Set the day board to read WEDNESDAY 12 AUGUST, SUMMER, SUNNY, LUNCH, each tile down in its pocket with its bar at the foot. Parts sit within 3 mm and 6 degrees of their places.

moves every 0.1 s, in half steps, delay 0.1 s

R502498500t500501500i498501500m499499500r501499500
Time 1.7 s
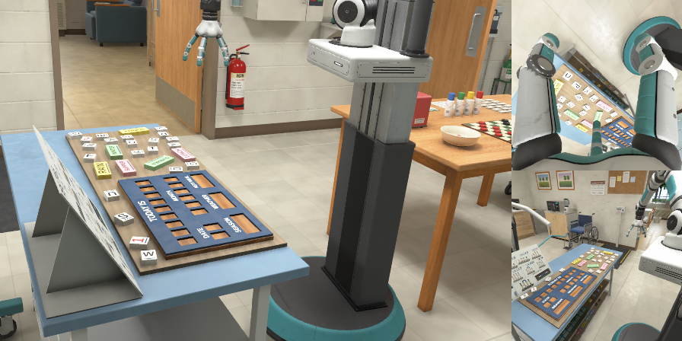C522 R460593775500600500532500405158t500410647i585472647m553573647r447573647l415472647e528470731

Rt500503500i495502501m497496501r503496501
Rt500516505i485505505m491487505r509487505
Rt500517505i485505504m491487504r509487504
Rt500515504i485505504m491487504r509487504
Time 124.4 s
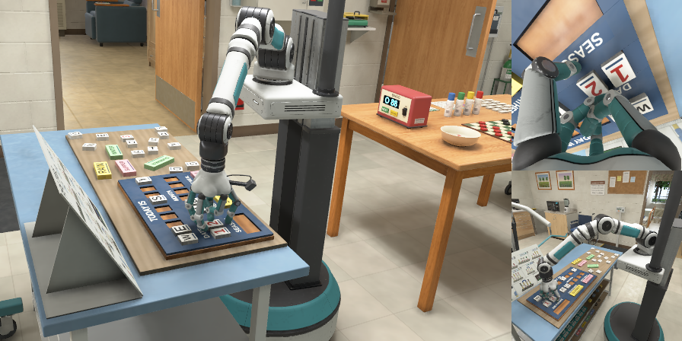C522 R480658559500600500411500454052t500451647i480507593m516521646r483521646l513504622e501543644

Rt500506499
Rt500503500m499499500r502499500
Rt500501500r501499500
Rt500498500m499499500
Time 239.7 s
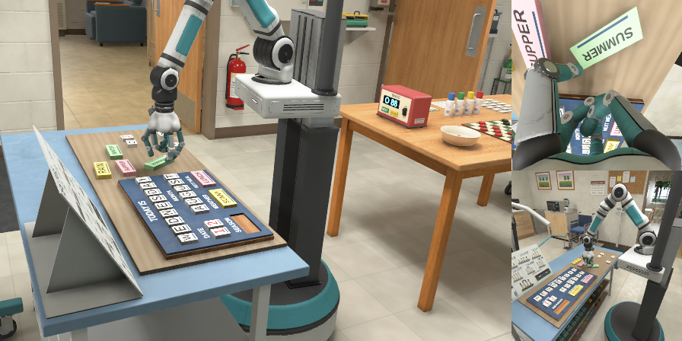C522 R434651660500600499591499459051t500454646i480507593m516522646r484521646l513504622e477502695

R489522551502512502500
R494520528500508502500
R497510514
R500502506
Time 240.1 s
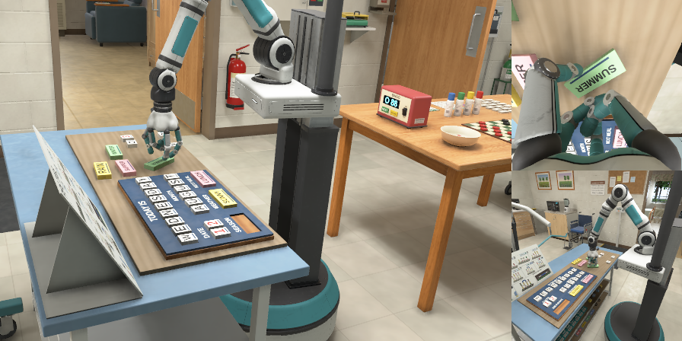C522 R432655670500600500587500451051t500454646i480507593m516522646r484521646l513504622e474504697

hold
hold
hold
hold
R500512502
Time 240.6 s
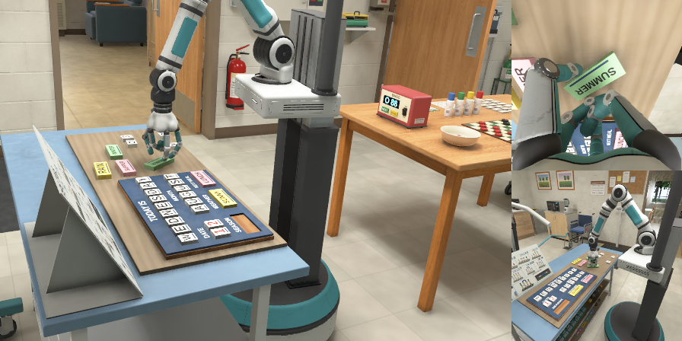C522 R432656670500600500587500451051t500454646i480507593m516522646r484521646l513504622e474504697

R502522502500502500500
R502526502
R500520500
R502512502500500500500
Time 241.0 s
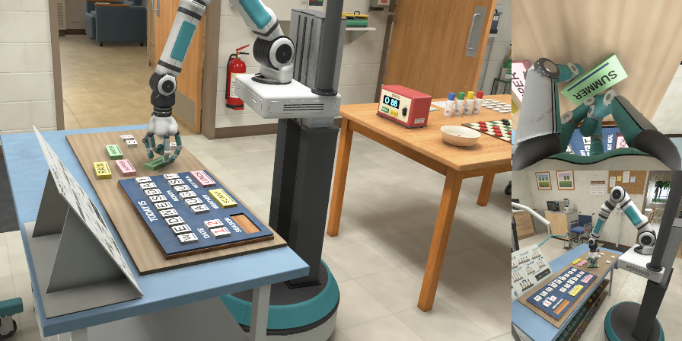C522 R432660670500600500587500450051t500454646i480507593m516522646r484521646l513504622e471506696

hold
hold
R500498502
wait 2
Rt500508501m498497500r503497500
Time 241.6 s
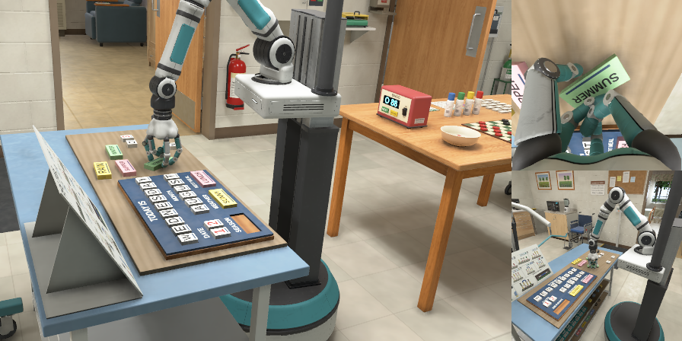C522 R432661670500600500587500450051t500454646i480507593m516522646r484521646l513504622e470507695

hold
Rt500508500m498497500r503497500
Rt500504500m498497500r502497500
Rm498497500r502496500
